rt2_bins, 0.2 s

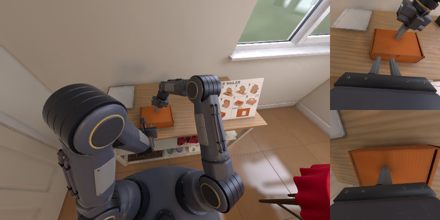R 566 -4 89, 0 31 -95, 0 -95 -31, 0. L 405 56 137, 79 0 -62, -1 -100 0, 26. Base. Head -6 51. Camera 47 -9 730, 63 -7 -78, -11 -99 0

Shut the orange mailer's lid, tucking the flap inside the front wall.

0 127 127 137 128 128 128 185 128 128 128 128 128 128 194 128 128 128 128 128
